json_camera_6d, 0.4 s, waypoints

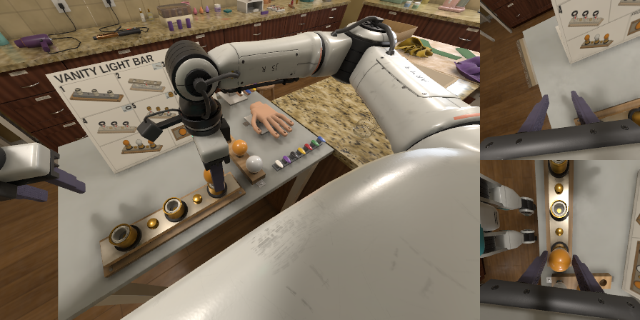R -65 39 438, 0 61 79, -41 -72 56, 63. L -397 69 381, -23 39 89, 92 -21 33, 57. Base. Head -32 52. Camera 1331, 0 -62 -78
{"right": {"position": [-0.065, 0.039, 0.438], "rotation": [-0.910, 0.326, -0.255, -0.414, -0.718, 0.560], "gripper": 0.063}, "left": {"position": [-0.397, 0.069, 0.381], "rotation": [-0.312, -0.899, 0.308, 0.922, -0.207, 0.328], "gripper": 0.057}, "base": [0.000, 0.000, 0.000], "head": [-0.561, 0.901]}

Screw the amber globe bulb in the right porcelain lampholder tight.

{"right": {"position": [-0.065, 0.040, 0.438], "rotation": [-0.266, 0.760, -0.593, -0.964, -0.208, 0.166], "gripper": 0.063}, "left": {"position": [-0.397, 0.070, 0.381], "rotation": [-0.312, -0.899, 0.308, 0.922, -0.207, 0.328], "gripper": 0.057}, "base": [0.000, 0.000, 0.000], "head": [-0.560, 0.901]}
